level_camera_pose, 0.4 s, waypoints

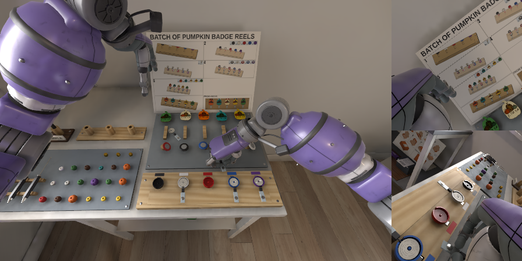R 79 453 240, 1 100 1, -99 1 -17, 1, tips 17 35 106, 19 57 108, 6 44 65, -10 42 58. L -126 242 386, 0 100 -1, 0 -1 -100, 96, tips 15 12 123, 21 -106 124, 4 -106 125, -13 -107 122. Base. Head 0 50. Camera 477, 0 77 64, 100 0 0
R520613310501600501401501483001t500500500i500500500m500500500r500500500 L469560347500600499500499400096t500500500i500500500m500500500r500500500 B500500500 E500500

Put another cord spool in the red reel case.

R510614291500600503400500497000t500504498i501496498r500499501
